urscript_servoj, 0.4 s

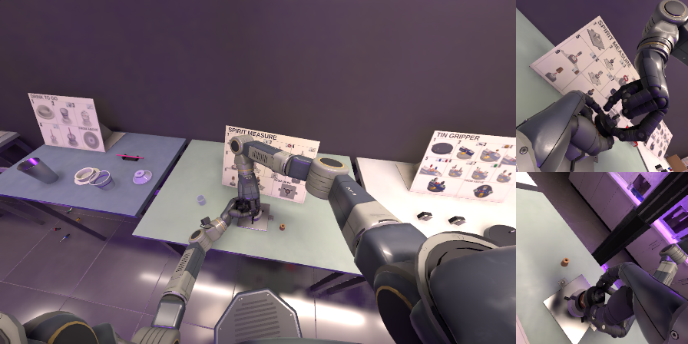R joints 0 68 -79 40 90 -109 -142, 465 -47 122, 0 0 -100, -100 -5 0, 36, tips 15 21 124, 24 72 125, 6 72 126, -10 40 59, -22 40 54. L joints 26 4 -39 62 119 -48 -36, 465 -43 96, -1 -100 0, -100 1 -1, 28, tips 15 -17 124, 15 -75 125, 7 -45 62, -10 -43 56, -22 -42 50. Torso joints 724. Base. Head -9 50. Camera 110 -10 731, 64 -10 -76, -15 -99 0
servoj([0.0003, 1.1838, -1.3780, 0.6895, 1.5644, -1.9048, -2.4736]) # right
rq_move(161) # right
set_thumb([0.015, 0.021, 0.124]) # right
set_index([0.024, 0.072, 0.125]) # right
set_middle([0.006, 0.072, 0.126]) # right
set_ring([-0.010, 0.040, 0.059]) # right
set_little([-0.022, 0.040, 0.054]) # right
servoj([0.4548, 0.0639, -0.6848, 1.0762, 2.0703, -0.8301, -0.6328]) # left
rq_move(181) # left
set_thumb([0.015, -0.017, 0.124]) # left
set_index([0.015, -0.075, 0.125]) # left
set_middle([0.007, -0.045, 0.062]) # left
set_ring([-0.010, -0.043, 0.056]) # left
set_little([-0.022, -0.042, 0.050]) # left
set_torso([0.724])
set_base([0.000, 0.000, 0.0000])
set_head([-0.1510, 0.8684])

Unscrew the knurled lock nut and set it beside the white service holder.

servoj([0.3172, 1.0337, -1.2596, 1.0100, 1.5960, -1.6135, -1.7207]) # right
rq_move(160) # right
set_thumb([0.014, 0.021, 0.124]) # right
set_middle([0.006, 0.072, 0.125]) # right
set_ring([-0.010, 0.040, 0.064]) # right
set_little([-0.021, 0.039, 0.058]) # right
servoj([0.4564, 0.0628, -0.6842, 1.0784, 2.0667, -0.8301, -0.6295]) # left
rq_move(221) # left
set_thumb([0.015, -0.035, 0.121]) # left
set_index([0.016, -0.057, 0.122]) # left
set_middle([0.007, -0.044, 0.063]) # left
set_little([-0.021, -0.042, 0.050]) # left
set_head([-0.1527, 0.8676])
